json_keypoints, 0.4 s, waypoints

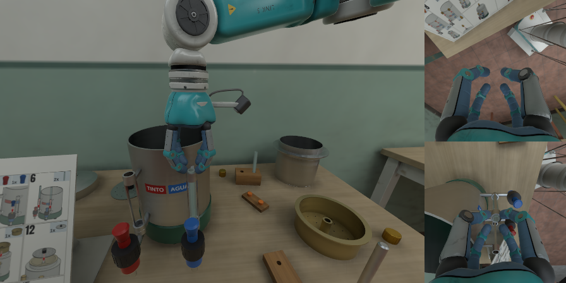R 398 -146 255, -1 3 -100, -33 94 3, 25, tips 0 -19 123, 19 0 124, 0 19 123, -19 0 123. L 354 352 332, 0 -1 -100, -10 -100 1, 30, tips 0 22 123, 22 0 123, 0 -22 123, -22 0 123. Base. Camera 156 -47 396, 80 -48 -35, -51 -86 0
{"right": {"points": [399.6, -149.4, 375.4, 405.9, -166.9, 254.8, 391.0, -125.0, 256.1], "thumb": [0.0, -19.2, 123.0], "index": [19.1, 0.0, 123.6], "middle": [0.0, 18.7, 122.6], "ring": [-19.3, 0.0, 123.4]}, "left": {"points": [354.3, 353.1, 451.8, 351.3, 327.5, 332.0, 356.2, 377.3, 331.6], "thumb": [0.0, 21.7, 123.2], "index": [21.6, 0.0, 123.1], "middle": [0.0, -21.7, 122.7], "ring": [-21.8, 0.0, 122.7]}, "base": [0.0, 0.0, 0.000]}

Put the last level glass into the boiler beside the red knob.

{"right": {"points": [399.3, -150.1, 390.0, 408.5, -175.6, 269.2, 387.9, -117.7, 271.0], "thumb": [0.0, -27.2, 123.0], "index": [27.1, 0.0, 123.6], "middle": [0.0, 27.7, 123.6], "ring": [-27.4, 0.0, 123.4]}, "left": {"points": [354.5, 353.0, 451.9, 351.4, 327.1, 332.1, 356.3, 377.3, 331.8], "thumb": [0.0, 22.2, 122.7], "index": [21.7, 0.0, 123.1], "ring": [-21.7, 0.0, 122.8]}, "base": [0.0, 0.0, -0.001]}
